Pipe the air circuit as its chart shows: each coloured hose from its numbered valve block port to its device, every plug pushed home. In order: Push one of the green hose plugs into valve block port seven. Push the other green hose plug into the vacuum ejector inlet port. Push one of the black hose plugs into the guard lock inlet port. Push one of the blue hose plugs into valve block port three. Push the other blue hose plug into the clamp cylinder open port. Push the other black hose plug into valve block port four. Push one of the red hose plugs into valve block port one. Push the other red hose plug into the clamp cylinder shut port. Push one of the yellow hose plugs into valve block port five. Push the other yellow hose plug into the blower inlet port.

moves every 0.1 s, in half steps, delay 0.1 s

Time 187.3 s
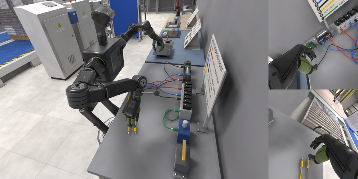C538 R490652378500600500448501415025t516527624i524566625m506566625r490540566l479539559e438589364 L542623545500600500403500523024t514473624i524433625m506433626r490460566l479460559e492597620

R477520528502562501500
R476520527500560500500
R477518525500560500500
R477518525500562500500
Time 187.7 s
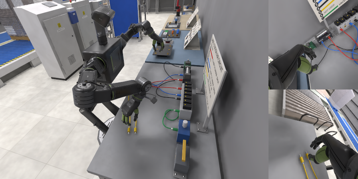C538 R485657384500600500415500447025t516527624i524566625m506566625r490540566l479539559e443590365 L542623545500600500403500523024t514473624i524433625m506433626r490460566l479460559e492597620

R477520525502560501500e498508499
R480522523502550501500e492506497
R484522518500540500500e492508497
R488520511500526500500
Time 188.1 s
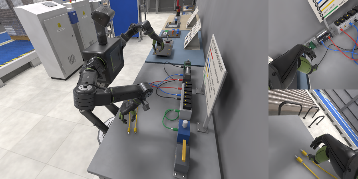C538 R480662390499600501400500491025t516527624i524566625m506566625r490540566l479539559e442593364 L542623545500600500403500523024t514473624i524433625m506433626r490460566l479460559e492597620

R494514506501512498500
R496508502
R497502501500502500500
hold
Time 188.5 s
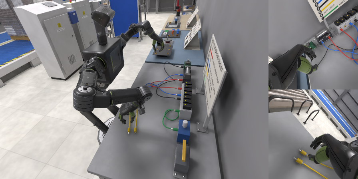C538 R479665391500600501400500501025t516527624i524566625m506566625r490540566l479539559e441593364 L542623545500600500403500523024t514473624i524433625m506433626r490460566l479460559e492597620

hold
hold
R500508500500502500500
R498518499500504500500
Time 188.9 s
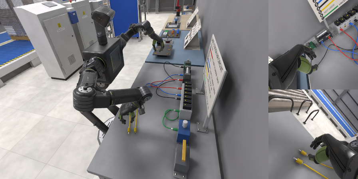C538 R479666391500600501400500502025t516527624i524566625m506566625r490540566l479539559e442594364 L542623545500600500403500523024t514473624i524433625m506433626r490460566l479460559e492597620

R497534498500508500500
R497546498500510500500
R497550498500508500500
R498548499498506499500
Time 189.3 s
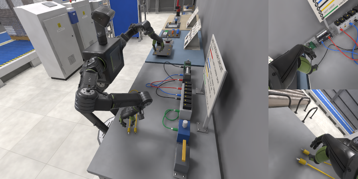C538 R478675390499600501400499508025t516527624i524566625m506566625r490540566l479539559e443597364 L542623545500600500403500523024t514473624i524433625m506433626r490460566l479460559e492597620

R497538501
R499528502
R499516502501500498500
R497508501
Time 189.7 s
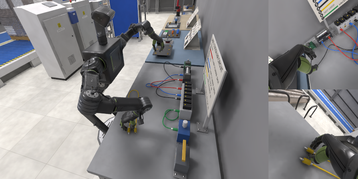C538 R479682390500600500400500509025t516527624i524566625m506566625r490540566l479539559e445599364 L542623545500600500403500523024t514473624i524433625m506433626r490460566l479460559e492597620

hold
hold
Rt499501500
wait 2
R499500502500494500500t500505500i500496500m500495500
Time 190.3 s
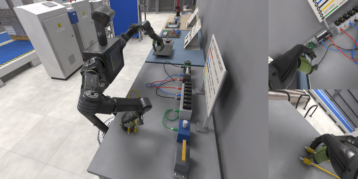C538 R478682390500600500400500509025t515527624i524566625m506566625r490540566l479539559e445599364 L542623545500600500403500523024t514473624i524433625m506433626r490460566l479460559e492597620

R498500503500490500500
Rt500505500i500495500m500495500
Rt499505500i500495500m500495500
R497500501501498503500t499505500i500495500m500495500
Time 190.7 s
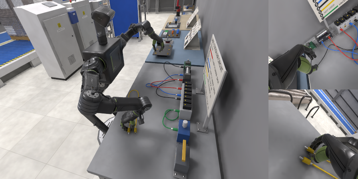C538 R479682391501600500400501505016t516531625i524561625m506561625r490540566l479539559e445599364 L542623545500600500403500523024t514473624i524434625m506433626r490460566l479460559e492597620

Rt499504500i500495500m500495500
Rt500506498i499498499m500498499
R497502501500500500500t501515495i499495498m500494497r500500498l500500498
Rt502524491i498491496m499491495r500500497
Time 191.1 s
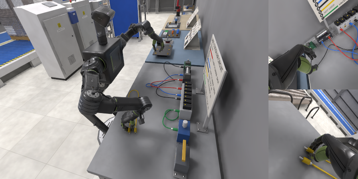C538 R478682391500600500400500504013t516531625i524559626m506558626r490540566l479539559e446599364 L542623545500600500403500523024t514473624i524433625m506433626r490460566l479460559e492597620

R498498499t502524491i498490496m499490495r500500497l501500497
R498486499500502500500t502524491i498488496m499488494r500500497
R502470501t502519493i498489496m500490495r500500497l501501498
R510444506500498500500t501515495i499491497m500492496r500500497l500500498e499476502
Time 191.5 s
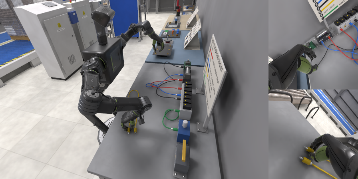C538 R478681391500600500400500505009t516534624i524559625m506558625r490540563l479539556e445599364 L542623545500600500403500523024t514473624i524433625m506433626r490460566l479460559e492597620

R522424514500494500500t501516495r500500497l500500498e513468506
R544426531500490500500t501517494i498491497l500500498e537464512
R566440545500488500500t502520493i498490496m500490495r500501497l500501498
R586454555500488500500t502517494i498491497m500492496l500501498
